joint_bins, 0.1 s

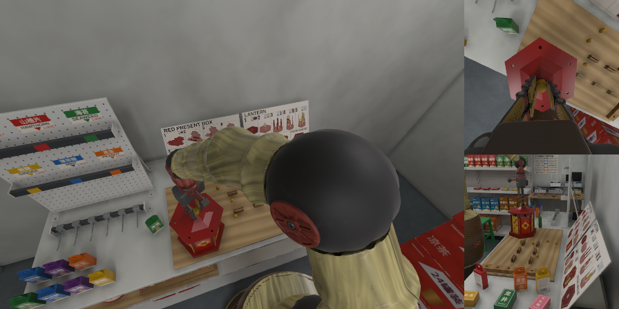R joints -37 -2 32 104 0 46 -5, 406 283 247, 0 0 -100, 66 -75 0, 24. Torso joints 256. Camera 54 187 945, 66 -7 -75, -11 -99 0

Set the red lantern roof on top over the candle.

128 129 128 128 128 127 128 29 128
